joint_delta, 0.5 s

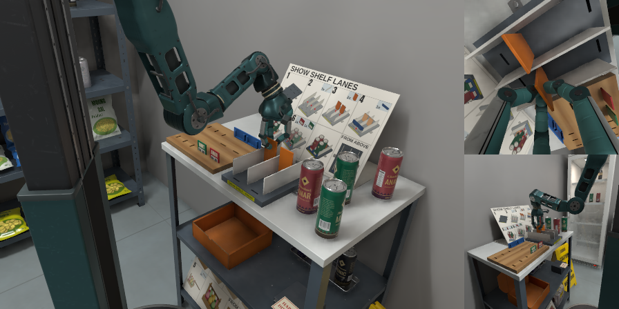R joints -42 13 99 -36 -94 -121, 413 219 101, -1 1 -100, -90 43 2, 0, tips 0 -5 151, 10 6 151, -5 3 151. Torso joints 833. Base. Camera 190 -748 600, 9 87 -48, 100 -9 2

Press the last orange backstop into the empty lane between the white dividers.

R501495466502532522554t500535470i459476455m540477453 B500500500
